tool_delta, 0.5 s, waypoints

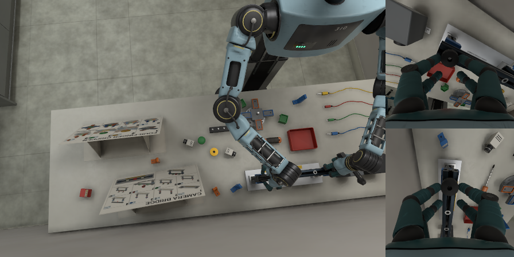R 331 1104 55, 0 100 0, -18 0 98, 29, tips 19 -22 131, 19 23 131, -19 22 131, -19 -23 131. L 611 1103 101, 1 100 1, -85 1 -52, 29, tips 19 22 131, 19 -23 131, -19 -23 131, -19 23 131. Base. Camera 1315, 1 97 24, 100 -1 0

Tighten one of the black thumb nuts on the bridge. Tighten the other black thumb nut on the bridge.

R500500500500500500501t500499500i500500499m500491500r500509500 L500500501500500500498t500500500i500502500m500508500r500491500 B500500500
